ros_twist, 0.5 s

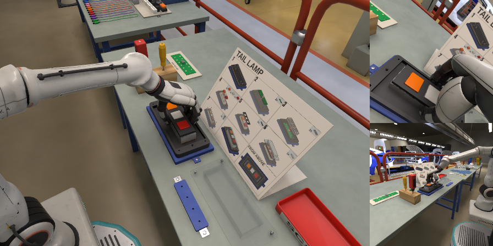R 604 115 910, 0 0 -100, 99 -12 0, 53, tips 22 28 177, 29 102 178, 6 102 178, -18 101 173, -39 99 155. Base. Camera 269 -429 1533, 39 58 -72, 83 -56 0

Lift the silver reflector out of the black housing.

twist: {linear: {x: 0.001, y: -0.001, z: 0.024}, angular: {x: 0.00, y: 0.00, z: 0.00}}
gripper: {position: 0.038}
thumb: {thumb_x: 0.000, thumb_y: 0.000, thumb_z: 0.000}
index: {index_x: 0.000, index_y: 0.000, index_z: 0.000}
middle: {middle_x: 0.000, middle_y: 0.000, middle_z: 0.000}
ring: {ring_x: 0.000, ring_y: 0.000, ring_z: 0.000}
little: {little_x: 0.000, little_y: 0.000, little_z: 0.000}
cmd_vel: {linear: {x: 0.000, y: 0.000}, angular: {z: 0.000}}
